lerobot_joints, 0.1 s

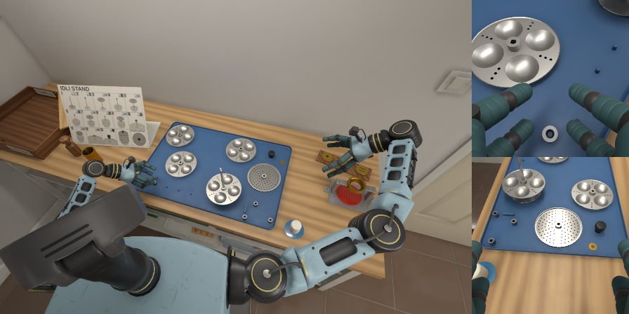R joints 93 73 -82 50 134 -106 -2, 472 -470 256, 13 75 -65, 98 -17 0, 112, tips 19 -66 131, 19 66 131, -19 66 131, -19 -66 131. L joints 7 43 -3 105 84 -76 37, 487 222 72, 30 -69 -66, -92 -39 0, 30, tips 19 23 131, 19 -23 131, -19 -23 131, -19 23 131. Torso joints 679. Base. Camera -13 -201 892, 60 6 -80, 6 -100 -4
{"right_j1.pos": 93.0, "right_j2.pos": 73.2, "right_j3.pos": -82.2, "right_j4.pos": 50.5, "right_j5.pos": 134.3, "right_j6.pos": -105.6, "right_j7.pos": -1.8, "right_grip.pos": 100, "right_thumb_x.pos": 18.6, "right_thumb_y.pos": -65.9, "right_thumb_z.pos": 131.2, "right_index_x.pos": 18.6, "right_index_y.pos": 65.7, "right_index_z.pos": 131.2, "right_middle_x.pos": -18.6, "right_middle_y.pos": 65.7, "right_middle_z.pos": 131.2, "right_ring_x.pos": -18.6, "right_ring_y.pos": -65.7, "right_ring_z.pos": 131.2, "left_j1.pos": 7.4, "left_j2.pos": 42.7, "left_j3.pos": -2.6, "left_j4.pos": 105.1, "left_j5.pos": 83.9, "left_j6.pos": -76.1, "left_j7.pos": 36.6, "left_grip.pos": 27, "left_thumb_x.pos": 18.6, "left_thumb_y.pos": 23.1, "left_thumb_z.pos": 131.1, "left_index_x.pos": 18.6, "left_index_y.pos": -22.9, "left_index_z.pos": 130.7, "left_middle_x.pos": -18.6, "left_middle_y.pos": -22.6, "left_middle_z.pos": 130.8, "left_ring_x.pos": -18.6, "left_ring_y.pos": 23.0, "left_ring_z.pos": 131.0, "t1.pos": 679.1, "forward.pos": 0.0, "left.pos": 0.0, "turn_left.pos": 0.0}

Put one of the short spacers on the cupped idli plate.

{"right_j1.pos": 93.0, "right_j2.pos": 73.2, "right_j3.pos": -82.2, "right_j4.pos": 50.4, "right_j5.pos": 134.3, "right_j6.pos": -105.6, "right_j7.pos": -1.8, "right_grip.pos": 100, "right_thumb_x.pos": 18.6, "right_thumb_y.pos": -65.8, "right_thumb_z.pos": 131.2, "right_index_x.pos": 18.6, "right_index_y.pos": 65.7, "right_index_z.pos": 131.2, "right_middle_x.pos": -18.6, "right_middle_y.pos": 65.7, "right_middle_z.pos": 131.2, "right_ring_x.pos": -18.6, "right_ring_y.pos": -65.7, "right_ring_z.pos": 131.2, "left_j1.pos": 6.7, "left_j2.pos": 42.1, "left_j3.pos": -3.1, "left_j4.pos": 104.1, "left_j5.pos": 83.4, "left_j6.pos": -75.2, "left_j7.pos": 35.2, "left_grip.pos": 27, "left_thumb_x.pos": 18.6, "left_thumb_y.pos": 23.3, "left_thumb_z.pos": 131.1, "left_index_x.pos": 18.6, "left_index_y.pos": -23.3, "left_index_z.pos": 130.8, "left_middle_x.pos": -18.6, "left_middle_y.pos": -22.9, "left_middle_z.pos": 130.9, "left_ring_x.pos": -18.6, "left_ring_y.pos": 22.7, "left_ring_z.pos": 131.1, "t1.pos": 679.0, "forward.pos": 0.0, "left.pos": -0.2, "turn_left.pos": 0.0}
